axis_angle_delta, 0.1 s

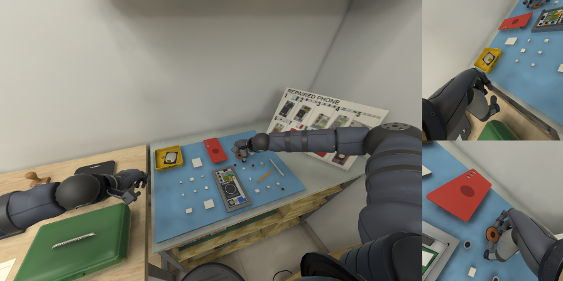R 567 -281 896, 1 0 -100, 100 7 1, 22, tips 16 21 107, 17 72 108, 7 43 69, -9 40 61, -21 40 56. L 440 168 969, 0 0 -100, -90 43 0, 6, tips 18 -32 106, 18 -61 108, 7 -43 74, -10 -40 66, -21 -39 59. Base. Camera 131 -20 1459, 71 -18 -68, -24 -97 0

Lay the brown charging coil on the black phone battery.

right position: 0.0 0.0 1.1; gripper: 1.8; thumb: 0.0 0.2 0.0; index: 0.0 -0.3 -0.1; middle: 0.0 0.0 0.0; ring: 0.0 0.1 -0.1; little: 0.0 0.0 0.0
left position: 0.0 0.0 0.0; gripper: 0.6; thumb: 0.0 0.0 0.0; index: 0.0 0.0 0.0; middle: 0.0 0.0 0.0; ring: 0.0 0.0 0.0; little: 0.0 0.0 0.0
base: 0.0 0.0 0.0
